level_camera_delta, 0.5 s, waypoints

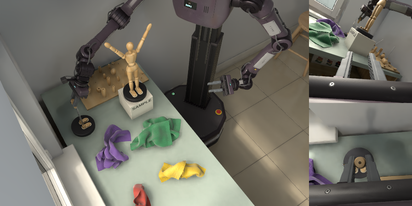R -419 1255 897, -41 87 -27, -55 0 84, 18. L 289 1364 1070, -97 -12 -21, -14 -43 89, 30. Base. Camera 2207, -1 82 58, 100 2 0

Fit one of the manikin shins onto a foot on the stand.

R500593500500500500492 L500500500 B500500500
